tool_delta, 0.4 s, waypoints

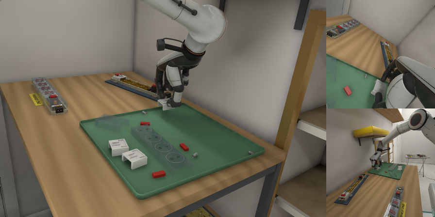R 34 314 801, -2 100 0, -39 -1 92, 21, tips 24 37 155, 24 95 157, 9 64 91, -14 60 82, -31 58 74. Camera 365, 3 38 92, 100 -8 0

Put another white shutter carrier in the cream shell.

R508601497497503562485t501514495i502486494m500500499r499501498l501501499
